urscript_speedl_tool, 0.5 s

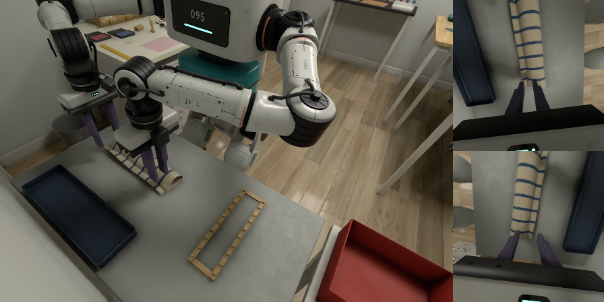R -315 458 488, 0 100 0, -59 0 -81, 47. L -146 459 366, -1 100 -1, 59 1 81, 22. Base. Camera 523, 5 71 70, 100 -6 0

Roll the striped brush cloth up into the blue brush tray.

speedl(in_tool([0.000, -0.108, 0.011, -0.01, 0.00, 0.00]), a=5) # right
rq_move(119) # right
speedl(in_tool([-0.002, 0.106, 0.010, -0.01, 0.00, 0.00]), a=5) # left
rq_move(120) # left
set_base([0.000, 0.000, 0.000])
